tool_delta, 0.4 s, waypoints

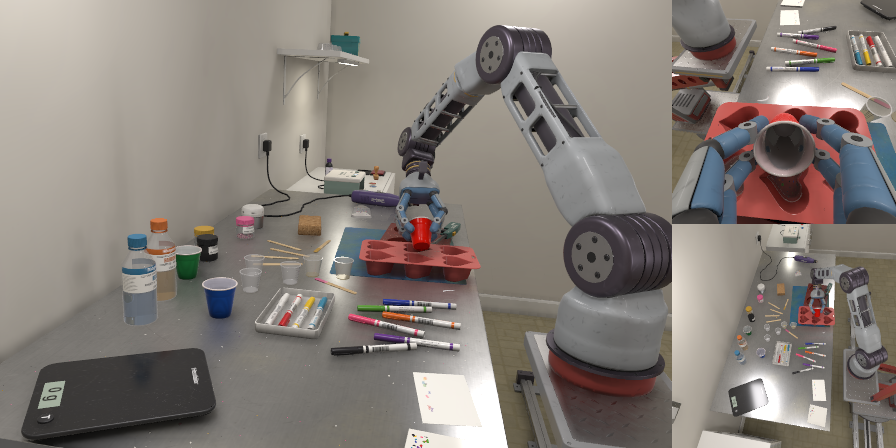R 207 330 1212, -1 69 -73, -100 1 1, 33, tips 19 -24 147, 18 25 147, -18 24 147, -18 -24 147. Base. Camera 423, 1 26 97, 100 -5 0

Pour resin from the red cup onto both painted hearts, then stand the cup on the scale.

R497500500500515499485t500505498i500494499m500495499r500505499 B500500500
